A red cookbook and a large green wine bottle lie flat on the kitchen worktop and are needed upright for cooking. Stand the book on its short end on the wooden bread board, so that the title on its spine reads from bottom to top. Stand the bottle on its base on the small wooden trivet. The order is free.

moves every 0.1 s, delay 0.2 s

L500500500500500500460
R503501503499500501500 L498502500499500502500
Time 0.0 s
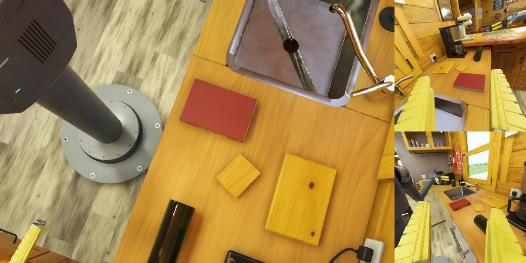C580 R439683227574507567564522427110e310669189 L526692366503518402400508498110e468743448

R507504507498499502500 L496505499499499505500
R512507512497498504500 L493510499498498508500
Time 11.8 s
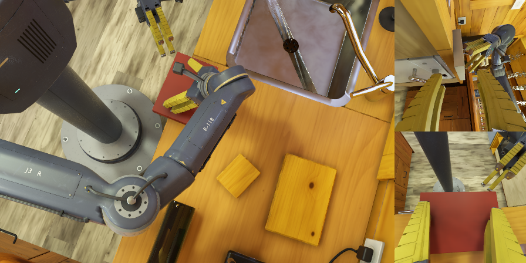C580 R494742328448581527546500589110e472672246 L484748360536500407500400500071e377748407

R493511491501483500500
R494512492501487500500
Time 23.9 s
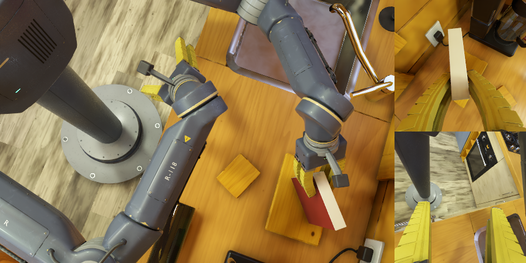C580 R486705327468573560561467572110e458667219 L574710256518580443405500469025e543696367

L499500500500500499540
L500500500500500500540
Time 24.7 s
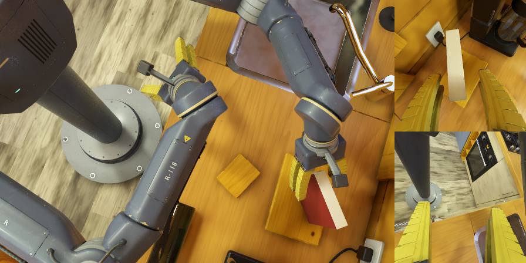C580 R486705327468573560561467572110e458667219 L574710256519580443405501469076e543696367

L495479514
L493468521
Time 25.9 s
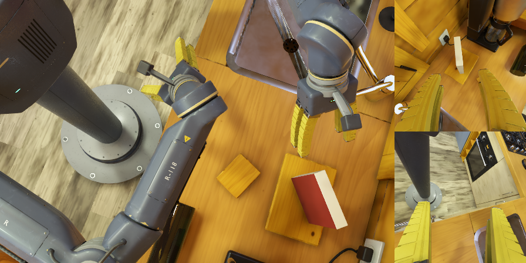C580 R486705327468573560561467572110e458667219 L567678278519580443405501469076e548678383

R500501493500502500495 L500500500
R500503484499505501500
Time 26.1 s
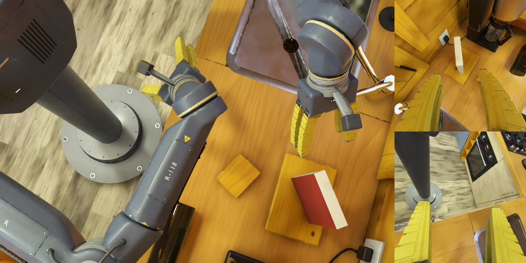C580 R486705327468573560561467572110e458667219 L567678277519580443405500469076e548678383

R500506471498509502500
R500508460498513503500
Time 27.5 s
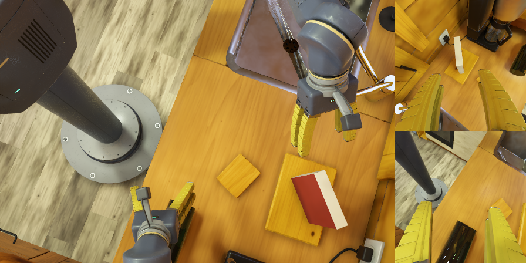C580 R483720251508580560599489501105e403669179 L567678277519580443405500469076e548678383

R501509444496518504500
R501508453496515504500
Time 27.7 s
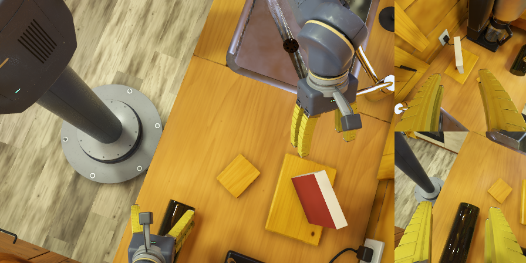C580 R483722237514581556599493485105e395668176 L567678277519580443405500469076e548678383

R501506467497511503500
R501503480498507501500
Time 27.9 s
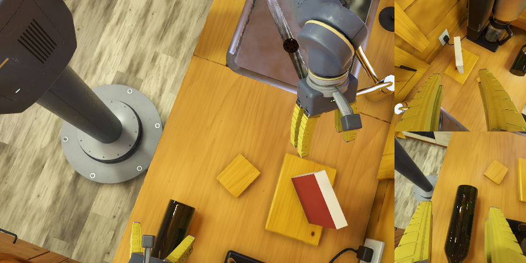C580 R483724225519583552596496473105e389667175 L567678277519580443405500470076e548678383

R500501491
R500500497499501500500
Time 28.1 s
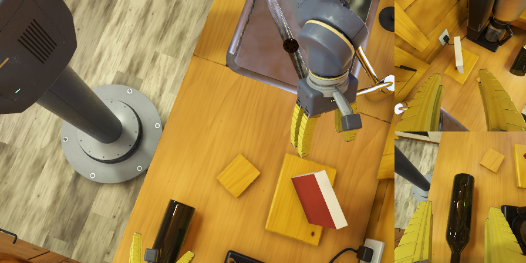C580 R483725219521584550594497466105e386667174 L567678277519580443405500469076e548678383

hold
hold
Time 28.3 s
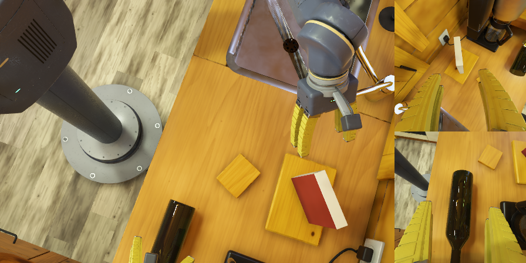C580 R483726217522584549593497464105e385667174 L567678277519580443405500469076e548678383

R501508502
R502517503
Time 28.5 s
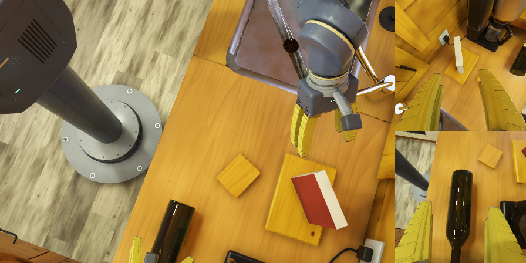C580 R483725217522585549593497464105e385667174 L567678277519580443405500469076e548678383

R503527504
R503533504500499500500
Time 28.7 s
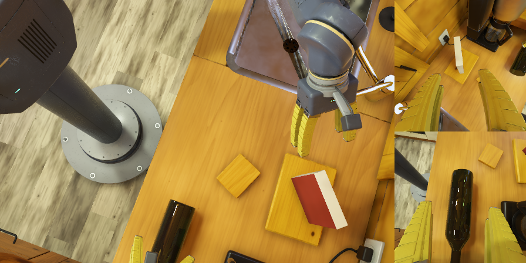C580 R483728218521585549593497464105e385667174 L567678277519580443405500469076e548678383

R502533504
R502528503
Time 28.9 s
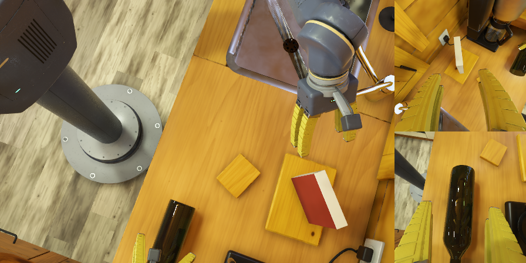C580 R484734219521585549593497464105e387670175 L567678277519580443405501469076e548678383

R501520502
R501513501
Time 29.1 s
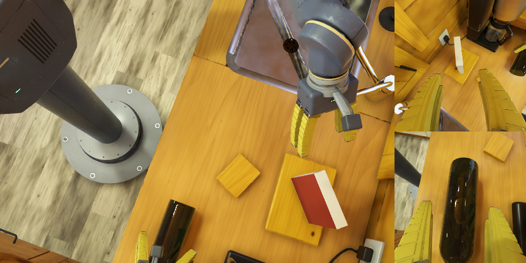C580 R484741220521585549594497465105e388674175 L567678277519580443405501469076e548678383

R500507501
hold
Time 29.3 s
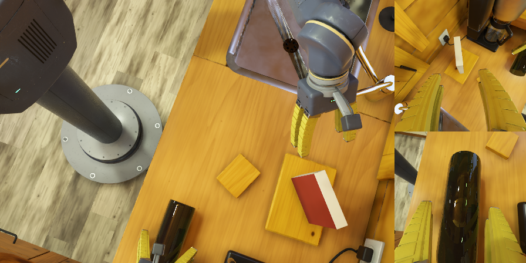C580 R484745220521585549594497465105e389677176 L567678277519580443405501469076e548678383

hold
R500499499500500500460
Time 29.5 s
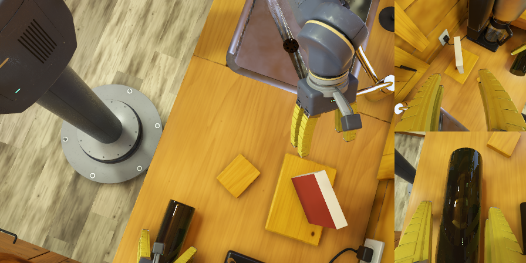C580 R484746220521585549594497465105e389678176 L567678277519580443405500469076e548678383

R500500500500500500460
R500500500500500500460
hold
R500500500500500500460
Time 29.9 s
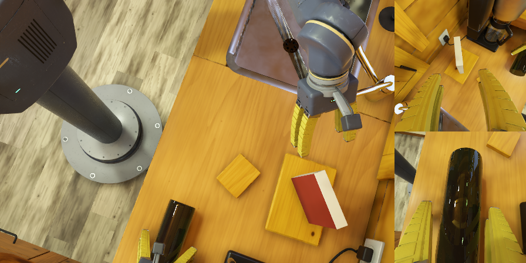C580 R484746220521585549594497465105e389678176 L567678277519580443405500469076e548678383

R500500500500500500460
R500500500500500500460
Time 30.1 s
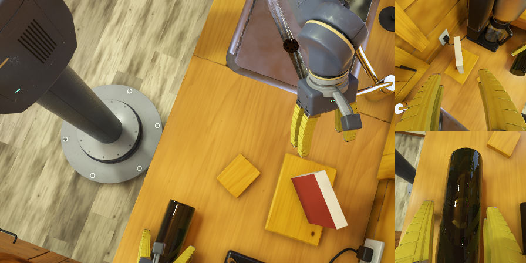C580 R484746220521585549594497465093e389678176 L567678277519580443405500469076e548678383

R500500500500500500490
R500499500500500500490
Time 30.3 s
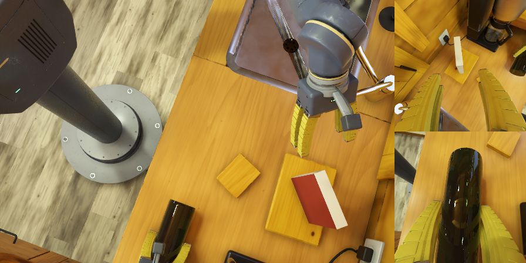C580 R485746220521585549594497465071e389678176 L567678277519580443405500469076e548678383

R500496500500500500490
R500493501
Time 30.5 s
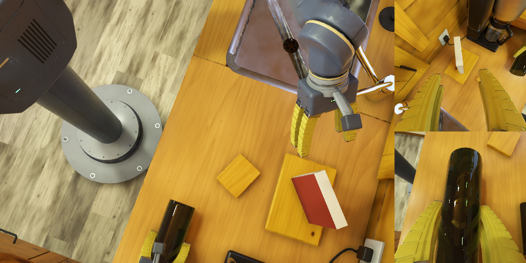C580 R485746220521585549594497465071e389678176 L567678277519580443405500469076e548678383

R502489505
R505485512
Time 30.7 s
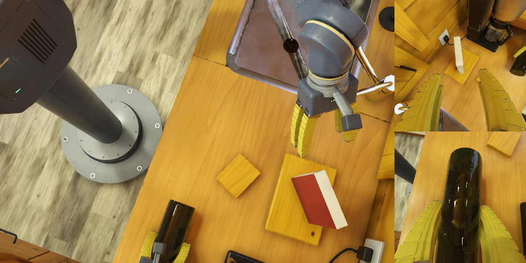C580 R484746220521585549594498465071e389678176 L567678277519580443405500469076e548678383

R508487523
R510489529
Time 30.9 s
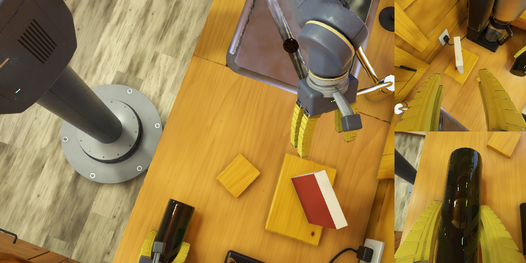C580 R485745221521585549594497465071e389677176 L567678277519580443405500470076e548678383

R509492526
R506494517
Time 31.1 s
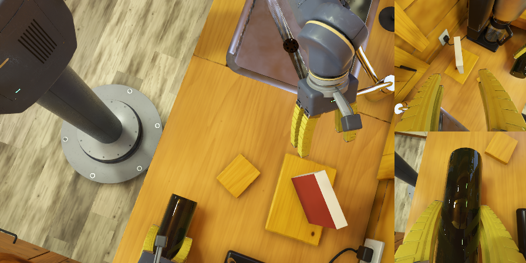C580 R487743226521585549593497465071e392677176 L567678277519580443405500469076e548678383

R502496509
hold
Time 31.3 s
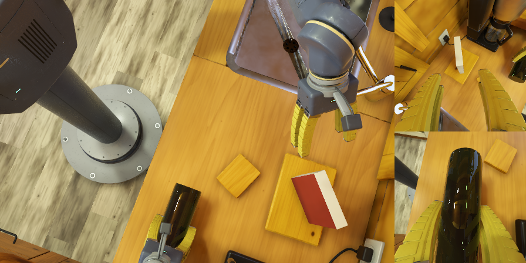C580 R489742232521585548594497465071e396677177 L567678278519580443405500469076e548678383

hold
hold
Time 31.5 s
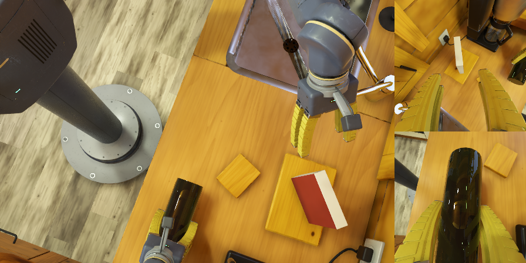C580 R490742234521585549594497465071e397677178 L567678277519580443405500469076e548678383

R501495500498499499500
R503492502496498499500e508490501
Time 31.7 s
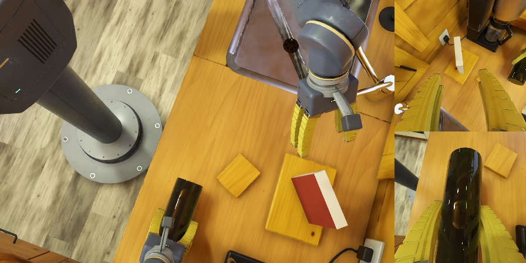C580 R490742234521585549594497465071e397677178 L567678277519580443405500470076e548678383

R507488505493497499500e514484503
R510485506490495498500e520480504
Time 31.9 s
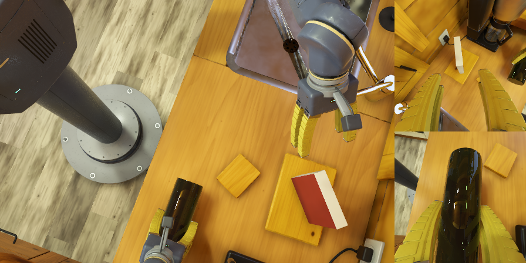C580 R490741234521586547594496466071e398676178 L567678277519580443405500470076e548678383

R512483508487493497500e524476507
R514481509485492497500e528472509
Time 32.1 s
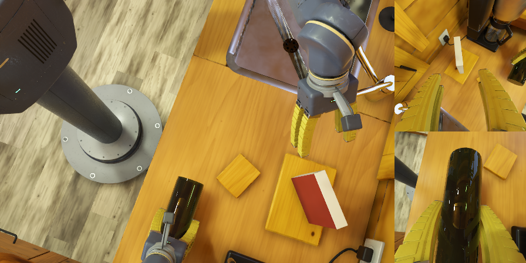C580 R491740235520587544594494467071e400674178 L567678277519580443405500469076e548678383

R515479510485492497500e530470512
R515479511485492497500e529470514
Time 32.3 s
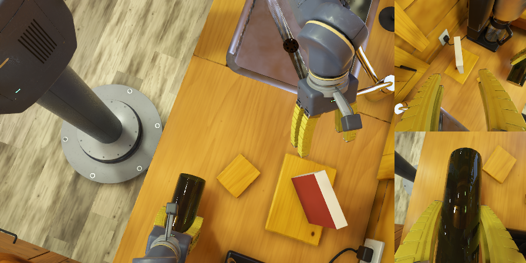C580 R494737237520591536596490473071e405669179 L567678277519580443405500469076e548678383

R515479510484492496500e529469516
R516479510484491496500e529469518
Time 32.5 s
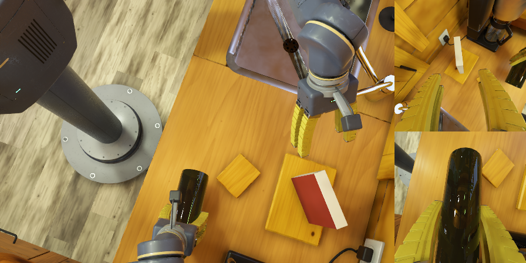C580 R498734239520595526597485481071e412663182 L567678277519580443405500469076e548678383

R515479511485491497500e528469520
R515479511485492497500e527469522
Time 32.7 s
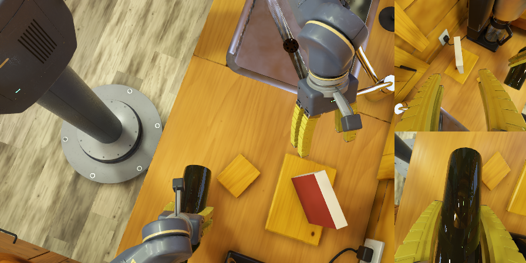C580 R501730241521597515598481489071e418656185 L567678277519580443405500469076e548678383

R515479510485492496500e526469524
R515480510484492497500e525470526
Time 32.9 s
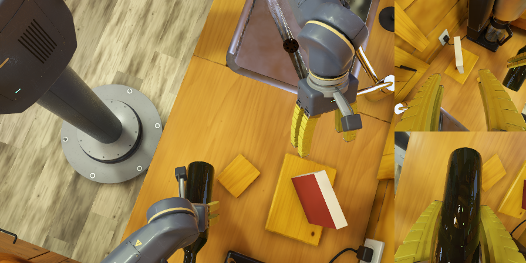C580 R504726243522598505598479498071e425650189 L567678277519580443405500469076e548678383

R515482511484492497500e525472528
R516484512485492497500e524474529
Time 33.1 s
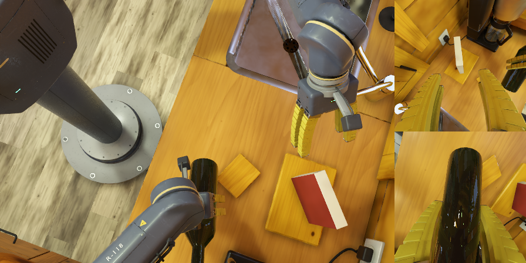C580 R508723245524597494597476507070e431644194 L567678277519580443405500469076e548678383

R515488511485492497500e523477530
R515491510485491497500e522479531
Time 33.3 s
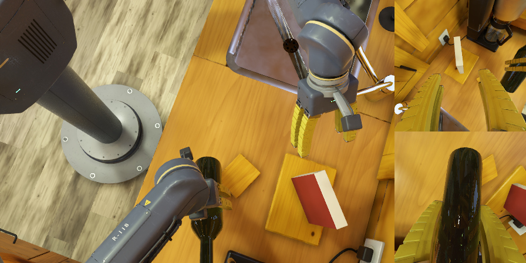C580 R511719247526595484596476516070e437638200 L567678277519580443405500469076e548678383

R515492511485491496500e522481532
R515492512485492496500e521483534
